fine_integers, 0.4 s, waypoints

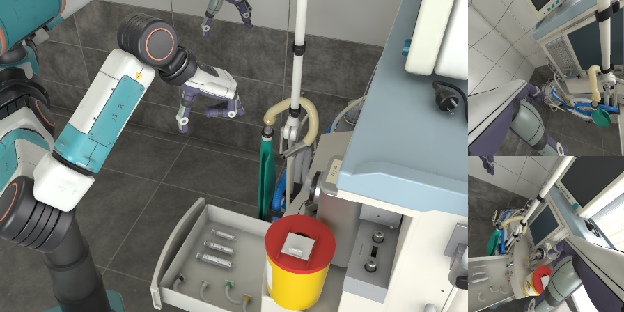R 358 -435 643, 0 0 -100, 100 0 0, 65, tips 15 -10 122, 16 103 119, 6 37 89, -9 32 82, -19 33 75. L 534 -73 607, 0 0 -100, -100 0 0, 93, tips 15 10 122, 21 -103 119, 4 -105 123, -13 -106 119, -28 -101 98. Camera 106 -1135 1225, 28 68 -67, 92 -39 0
35755,-43476,64292,-22211,-22216,0,6499,1505,-993,12199,1592,10323,11863,599,3688,8885,-900,3197,8235,-1940,3332,7531,53433,-7334,60729,22213,-22213,-5,9310,1498,968,12203,2127,-10338,11906,399,-10490,12291,-1256,-10562,11937,-2837,-10149,9843

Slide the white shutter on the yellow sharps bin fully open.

36387,-43524,63892,-21801,-22781,-76,6524,1481,-970,12204,1660,10337,11906,622,3657,8737,-877,3146,7812,-1813,3271,7128,53426,-7339,60732,22210,-22211,-4,9310,1498,968,12203,2127,-10338,11906,399,-10490,12290,-1256,-10562,11937,-2837,-10149,9843
